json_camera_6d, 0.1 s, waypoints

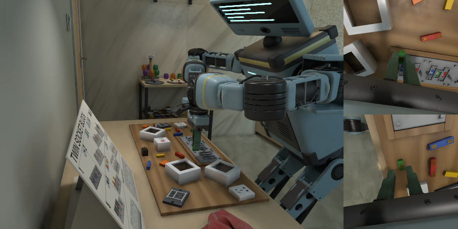R 105 37 1317, -3 96 28, -94 6 -33, 23. L 88 112 979, -4 96 27, -20 -27 94, 11. Base. Camera 460, 3 -96 -28
{"right": {"position": [0.105, 0.037, 1.317], "rotation": [0.334, 0.275, -0.901, -0.942, 0.063, -0.330], "gripper": 0.023}, "left": {"position": [0.088, 0.112, 0.979], "rotation": [-0.979, 0.014, -0.202, -0.198, -0.269, 0.942], "gripper": 0.011}, "base": [0.000, 0.000, 0.000]}

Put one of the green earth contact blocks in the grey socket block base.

{"right": {"position": [0.105, 0.037, 1.317], "rotation": [0.334, 0.275, -0.901, -0.942, 0.062, -0.330], "gripper": 0.023}, "left": {"position": [0.122, 0.110, 1.013], "rotation": [-0.970, 0.034, -0.241, -0.241, -0.270, 0.932], "gripper": 0.007}, "base": [0.000, 0.000, 0.000]}
